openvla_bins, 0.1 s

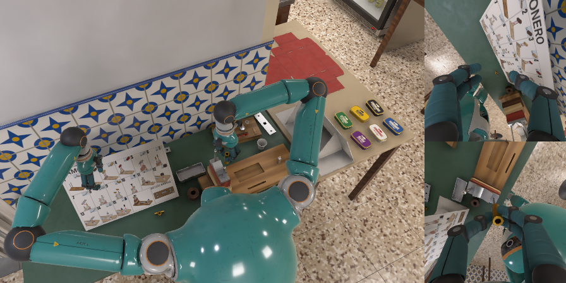R 50 48 1163, 5 59 81, 80 45 -38, 6, tips 0 -12 145, 12 11 146, -12 12 146. L -406 126 1127, 0 57 82, 10 -82 57, 47, tips 0 33 145, 12 -32 146, -12 -32 146. Base. Camera 1336, -1 -57 -82

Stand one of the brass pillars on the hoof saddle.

127 130 128 127 129 128 0 128 128 128 128 128 128 128 128 128 128 128 128 128 128 128 95 128 128 128 128 128 128 128 128 128 128 128 128
